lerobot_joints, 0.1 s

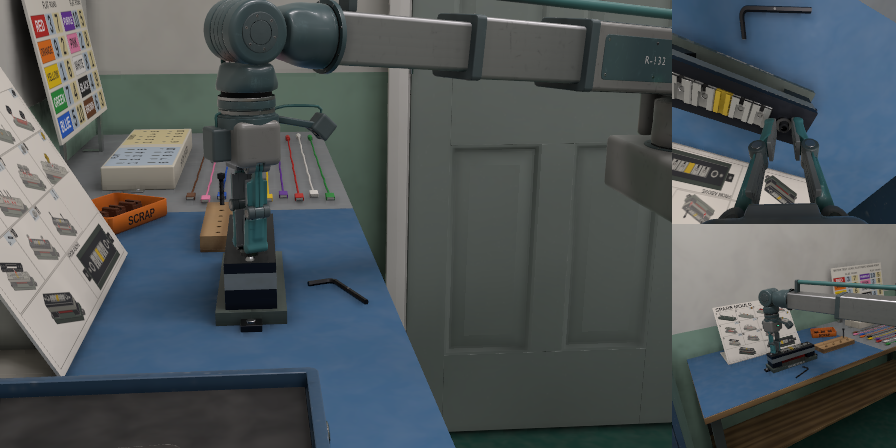R joints -28 95 173 173 0 -95 4, 759 378 943, 0 0 -100, -41 91 0, 19. Torso joints 609. Base. Camera 743 1370 1217, -8 -96 -25, -100 8 0
{"j1.pos": -28.1, "j2.pos": 95.1, "j3.pos": 173.0, "j4.pos": 173.0, "j5.pos": 0.0, "j6.pos": -94.9, "j7.pos": 3.7, "grip.pos": 20, "t1.pos": 608.9, "forward.pos": 0.0, "left.pos": 0.0, "turn_left.pos": 0.0}

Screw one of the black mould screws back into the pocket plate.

{"j1.pos": -28.0, "j2.pos": 95.1, "j3.pos": 173.1, "j4.pos": 173.1, "j5.pos": 0.1, "j6.pos": -95.0, "j7.pos": -36.8, "grip.pos": 20, "t1.pos": 608.9, "forward.pos": 0.0, "left.pos": 0.0, "turn_left.pos": 0.0}
